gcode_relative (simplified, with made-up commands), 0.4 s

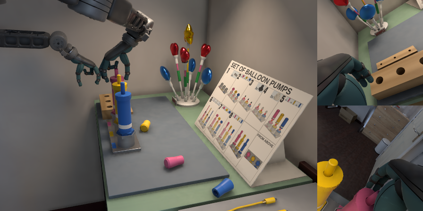R 399 117 977, -1 1 -100, -100 1 1, 58, tips 15 10 124, 24 84 126, 7 83 125, -10 40 66. L 297 354 895, -1 0 -100, -98 -18 1, 61, tips 15 -9 125, 23 -84 126, 6 -85 126, -10 -40 66. Base. Camera 280 -912 1285, 25 89 -38, 96 -27 -1

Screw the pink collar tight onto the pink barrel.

T1 G91 G1 X0.0 Y0.2 Z-0.1 A0.3 B0.1 C0.7 S58.3
